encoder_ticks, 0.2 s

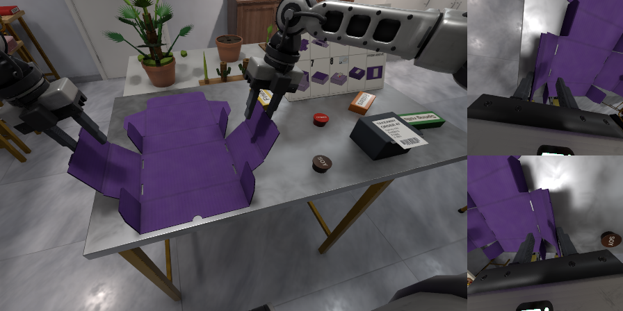R joints 95 47 -93 87 -75 81 -140, 504 -202 140, 1 26 -97, -2 -97 -26, 45. L joints 93 43 -91 85 -77 82 -139, 509 178 141, 0 -26 -97, -1 -97 26, 46. Torso joints 365. Base. Camera 117 -23 439, 66 -20 -73, -28 -96 0
3130,2578,986,3032,1192,2967,454,45,3112,2535,1015,3014,1178,2979,463,46,365,0,0,2048

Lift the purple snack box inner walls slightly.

3132,2583,986,3030,1191,2974,449,45,3113,2548,1013,3019,1172,2984,455,45,365,0,0,2048
